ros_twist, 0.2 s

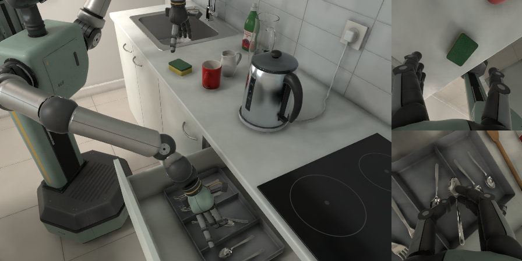R 845 -307 731, 56 -4 -83, 26 -94 22, 1, tips 0 -10 145, 23 6 145, 0 8 147, -23 91 139. L 503 284 1030, 0 0 -100, 0 -100 0, 126, tips 0 76 145, 23 -74 147, 0 -74 147, -23 -74 147. Camera 922 -796 1540, -23 72 -66, 95 31 1

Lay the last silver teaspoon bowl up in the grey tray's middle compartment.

right_twist: {linear: {x: 0.000, y: 0.000, z: 0.000}, angular: {x: 0.00, y: 0.00, z: 0.00}}
right_gripper: {position: 0.000}
right_thumb: {thumb_x: 0.000, thumb_y: 0.000, thumb_z: 0.000}
right_index: {index_x: 0.000, index_y: 0.000, index_z: 0.000}
right_middle: {middle_x: 0.000, middle_y: 0.000, middle_z: 0.000}
right_ring: {ring_x: 0.000, ring_y: 0.007, ring_z: -0.006}
left_twist: {linear: {x: 0.000, y: 0.000, z: 0.000}, angular: {x: 0.00, y: 0.00, z: 0.00}}
left_gripper: {position: 0.126}
left_thumb: {thumb_x: 0.000, thumb_y: 0.000, thumb_z: 0.000}
left_index: {index_x: 0.000, index_y: 0.000, index_z: 0.000}
left_middle: {middle_x: 0.000, middle_y: 0.000, middle_z: 0.000}
left_ring: {ring_x: 0.000, ring_y: 0.000, ring_z: 0.000}
